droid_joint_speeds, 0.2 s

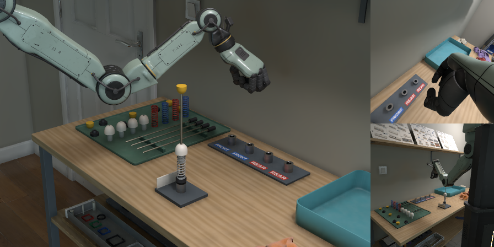R joints -11 43 85 -14 -94 51, 803 119 302, 12 29 -95, 78 -62 -9, 7, tips 23 38 129, 24 75 131, 8 52 90, -13 48 80. Torso joints 726. Base. Camera 445 -1592 947, 8 91 -40, 100 -9 1

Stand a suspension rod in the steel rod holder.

[-0.01, -0.01, 0.02, 0.00, -0.01, 0.00, 0.94, 0.000, 0.000, 0.000, 0.000, 0.000, 0.000, 0.000, 0.000, 0.000, 0.000, 0.000, 0.000, 0.000, 0.000, 0.000, 0.51]
